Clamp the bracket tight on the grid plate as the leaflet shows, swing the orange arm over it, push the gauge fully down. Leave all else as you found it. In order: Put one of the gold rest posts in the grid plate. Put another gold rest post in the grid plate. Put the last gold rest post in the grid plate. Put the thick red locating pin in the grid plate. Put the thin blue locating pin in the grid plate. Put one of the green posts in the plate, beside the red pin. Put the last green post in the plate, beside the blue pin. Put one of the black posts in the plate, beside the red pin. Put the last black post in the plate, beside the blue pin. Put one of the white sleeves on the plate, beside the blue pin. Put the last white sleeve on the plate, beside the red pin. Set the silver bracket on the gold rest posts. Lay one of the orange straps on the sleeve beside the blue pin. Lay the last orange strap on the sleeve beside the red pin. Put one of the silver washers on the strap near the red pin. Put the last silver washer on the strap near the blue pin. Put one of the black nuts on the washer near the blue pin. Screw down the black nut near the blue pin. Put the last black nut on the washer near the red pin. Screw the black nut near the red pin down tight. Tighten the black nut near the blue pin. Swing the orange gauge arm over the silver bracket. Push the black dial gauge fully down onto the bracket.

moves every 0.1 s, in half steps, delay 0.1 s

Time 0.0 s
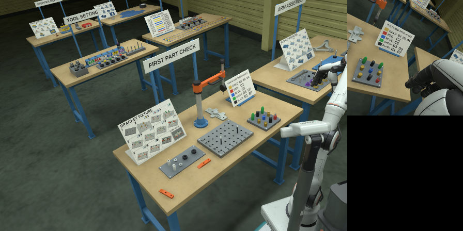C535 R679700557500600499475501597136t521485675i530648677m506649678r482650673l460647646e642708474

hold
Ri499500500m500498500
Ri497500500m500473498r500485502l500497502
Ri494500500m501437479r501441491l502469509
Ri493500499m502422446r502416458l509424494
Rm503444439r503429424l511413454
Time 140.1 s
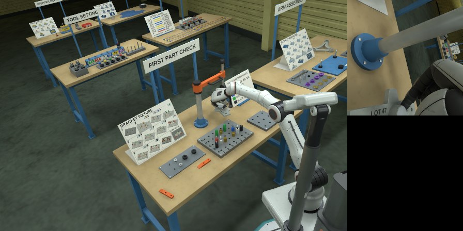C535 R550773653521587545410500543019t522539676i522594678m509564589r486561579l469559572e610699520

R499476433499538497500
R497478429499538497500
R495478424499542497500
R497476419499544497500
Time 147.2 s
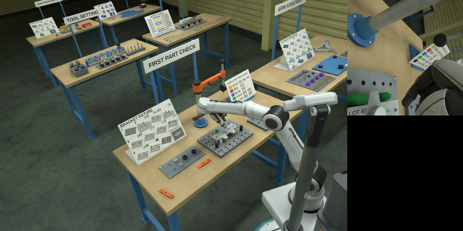C535 R547764592551586495510500599028t521532677i522601678m509562605r486557593l470556584e595691497

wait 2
Rt500498500i500504501
Rt500486502i499517503
Rt500474503i499531502
Rt500462500i500534499
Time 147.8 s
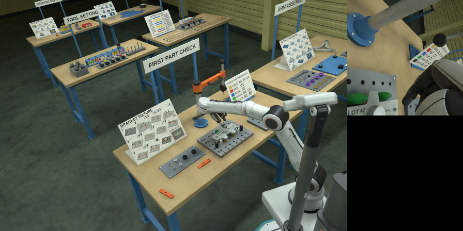C535 R547764592551586494510500599042t521523678i521613680m509562606r486557594l469556584e595691497

Rt501471498i501529496
Rt500479496
hold
hold
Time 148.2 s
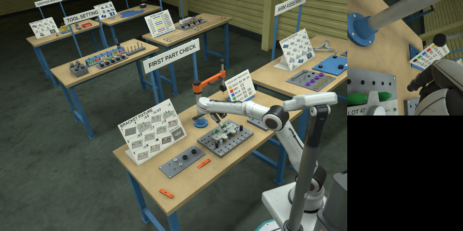C535 R547764592551586494510500599095t522487676i522646677m509562606r486557594l469556584e595691497

R499478493t500501500i500498500
R493462483500496504500t500508501i500493501
R475482459501484512500t500513501i500489501
R461520434502474519500t500514500i500493499
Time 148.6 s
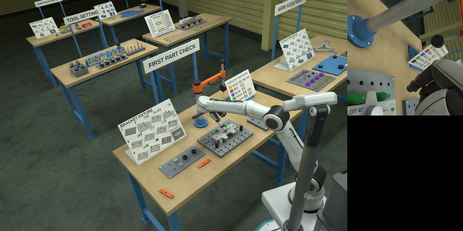C535 R546761591550586495509500600091t522488676i522640679m509562606r486557594l469556584e596690496

R453540424501472521500t500512500i500495498
R451546423500472522500t500512500i500493499
R452548425499470524500t500514500i500489500
R454548424498470523500t500513500i500487500
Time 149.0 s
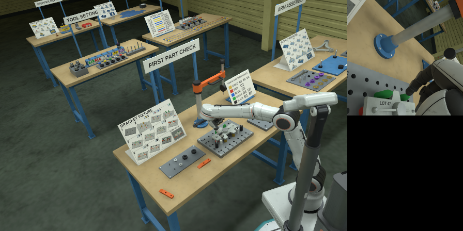C535 R536768577538592505489500599070t522505676i522630678m509562606r486557594l469556584e603683485

R454548424495472524500t500511500i500488500
R452550425493472523500t500509496i499488494
R452550425493472523500t500510488i500488487
R453550428493472523500t501510483i502488480
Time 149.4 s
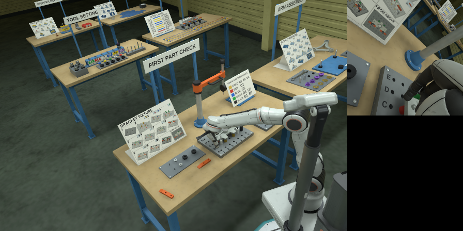C535 R523780559520598509465498594043t522522674i521611675m509562606r486557594l469556584e611679477

R455550429491470522500i502490485
R455550432489472522500t501503491i501497492
R462542441490476520500t501507494i500497498
R470536456490482515500t501505496i501497499
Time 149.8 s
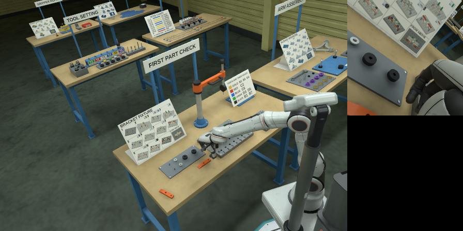C535 R512791544504600506447497585029t523531658i523600657m509562606r486557594l469556584e613679475

R484530474493488510500
R493524488
R500512496498498504500t500501500
hold
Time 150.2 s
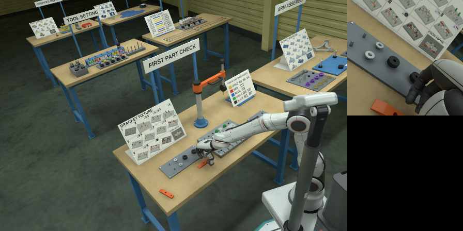C535 R508797539499600503441497581023t524535655i524597656m509562606r486557594l469556584e612679475

R503500499
hold
hold
R500502500
R500508500
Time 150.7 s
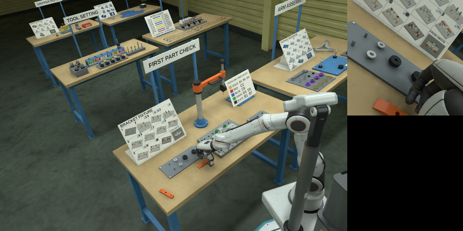C535 R508798539498600502441497581022t524536655i524597656m509562606r486557594l469556584e612679475

R500510500
R502510501
R502510501
R503510499
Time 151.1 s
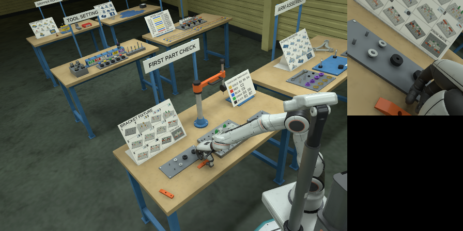C535 R507800539498600502441497581022t524536655i524597656m509562606r486557594l469556584e610680476

R503508499502500501500
R503506499
R500506500
R502508501
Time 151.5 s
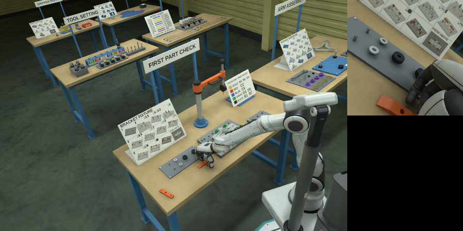C535 R507802539498600503441496580022t523536655i524597656m509562606r486557594l469556584e609680477

R503498499
Rt501501501
hold
hold
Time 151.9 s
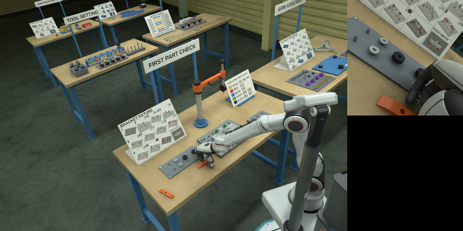C535 R507802539498600503441496580021t524536655i524597656m509562606r486557594l469556584e609680476

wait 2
Rt501504500i500497500
Rt501505500i500495500
hold
Ri500495500
Rt500502500i501495500
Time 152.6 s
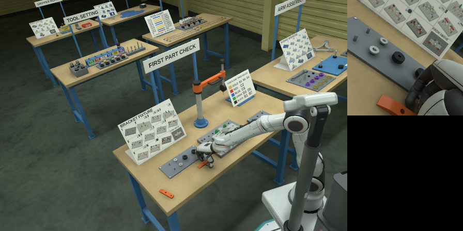C535 R507802539498600503441496580015t525541655i524592656m509562606r486557594l469556584e609680476

hold
Rt500502500i501495500
Rt500503500i500495500
Rt500503500
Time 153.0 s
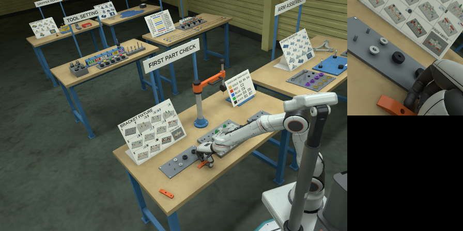C535 R507802539498600503441496580010t525543655i525588656m509562606r486557594l469556584e609680476

Rt499499500i500495500
Rt500502499i501497499m500500499r500500499
Rt501508497i502492496m500500496r500500496l501500497
Rt501515494i502488493m500499495l501501496
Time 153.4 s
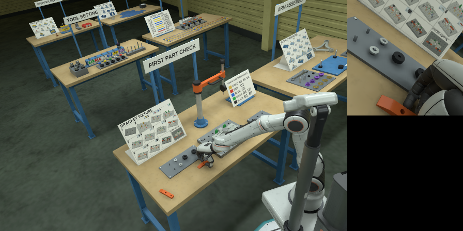C535 R507802539498600503441496580008t524543655i525584657m509561605r486557594l469556584e609680476

Rt501515494i502488493m500500495r500500496
Rt501515494i502486493m500500495r500500496l501501496
Rt502515494m500500495r500500496
Rm500500496r500501496l501501497
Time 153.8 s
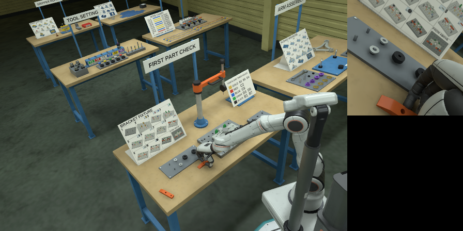C535 R507802539498600503441496580005t524545654i526583656m509561599r486557589l470557580e609680476

Rm500500496r500501496l500501497
Rm500500496r500501496l500501497
R502496501m500500496r500501496l500501497
R502492501
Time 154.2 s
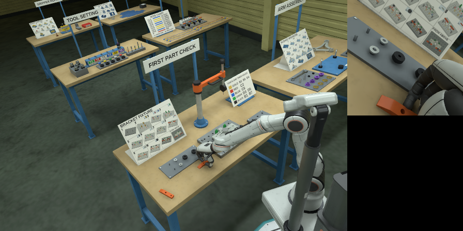C535 R507802539498600503441496580005t524545654i526583656m509561594r486558584l470558575e609680476

R500480500m500501497r499502498l500501498
R501460498
R503436499m500502498r499502498
R504412500
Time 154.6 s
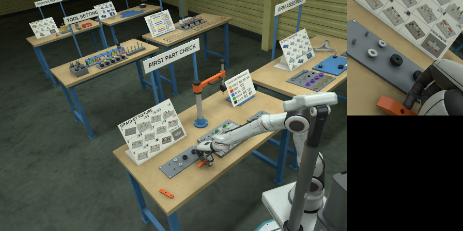C535 R507798539498600503441496580006t524545654i525583656m509562590r486559581l469559573e611679475

R512400508
R530406526
R551428545498498499500
R570460561
